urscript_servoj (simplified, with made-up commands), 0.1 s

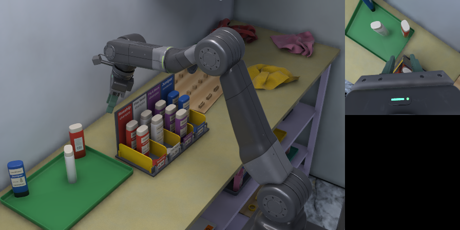R joints 1 39 61 14 65 -43, 695 -30 229, 28 21 -94, 61 -79 0, 42. Torso joints 433. Base. Camera -276 1054 1212, 45 -68 -58, -83 -56 0
servoj([0.0247, 0.6727, 1.0567, 0.2452, 1.1413, -0.7575])
rq_move(157)
set_torso([0.433])
set_base([0.000, 0.000, 0.0000])

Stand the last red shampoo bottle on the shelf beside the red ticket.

servoj([-0.0073, 0.8088, 0.8449, 0.2428, 1.2650, -0.8489])
